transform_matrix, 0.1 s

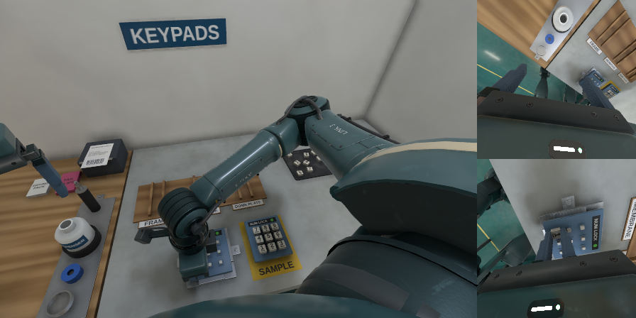R 302 -105 46, 1 0 -100, 90 -43 1, 17. L 451 95 273, 0 0 -100, 0 -100 0, 110. Base. Head -39 42. Camera 93 -52 542, 58 -46 -67, -62 -78 0
right matrix: 0.431 0.902 0.015 0.302 0.902 -0.431 -0.002 -0.105 0.005 0.014 -1.000 0.046; gripper: 0.017
left matrix: 1.000 0.000 0.002 0.451 0.000 -1.000 0.000 0.095 0.002 0.000 -1.000 0.273; gripper: 0.110
base: 0.000 0.000 0.000
head: -0.674 0.734

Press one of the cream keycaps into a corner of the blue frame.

right matrix: 0.433 0.901 0.006 0.302 0.901 -0.433 -0.004 -0.106 -0.001 0.007 -1.000 0.039; gripper: 0.009
left matrix: 1.000 0.000 0.000 0.452 0.000 -1.000 0.000 0.095 0.000 0.000 -1.000 0.273
